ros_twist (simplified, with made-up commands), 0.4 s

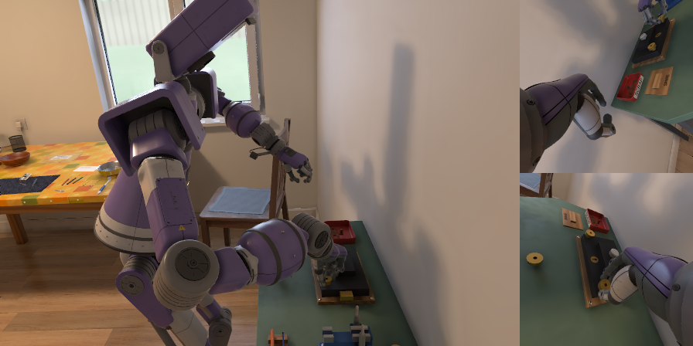R 401 -180 60, -1 -1 -100, 64 77 -1, 18, tips 14 31 124, 23 64 125, 7 64 125, -10 43 56. L 391 248 138, 34 6 -94, -71 67 -22, 10, tips 18 -29 107, 18 -64 108, 6 -44 74, -10 -41 66. Base. Camera 266 -961 686, -2 92 -38, 100 -1 -6

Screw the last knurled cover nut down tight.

right_twist: {linear: {x: 0.000, y: -0.001, z: 0.001}, angular: {x: 0.00, y: -0.01, z: -2.09}}
right_gripper: {position: 0.003}
right_thumb: {thumb_x: 0.000, thumb_y: 0.000, thumb_z: 0.000}
right_index: {index_x: 0.000, index_y: 0.000, index_z: 0.000}
right_middle: {middle_x: 0.000, middle_y: 0.000, middle_z: 0.000}
right_ring: {ring_x: 0.000, ring_y: 0.000, ring_z: 0.000}
left_twist: {linear: {x: 0.000, y: 0.000, z: 0.000}, angular: {x: 0.00, y: 0.00, z: 0.00}}
left_gripper: {position: 0.010}
left_thumb: {thumb_x: 0.000, thumb_y: 0.000, thumb_z: 0.000}
left_index: {index_x: 0.000, index_y: 0.000, index_z: 0.000}
left_middle: {middle_x: 0.000, middle_y: 0.000, middle_z: 0.000}
left_ring: {ring_x: 0.000, ring_y: 0.000, ring_z: 0.000}
cmd_vel: {linear: {x: 0.000, y: 0.000}, angular: {z: 0.000}}
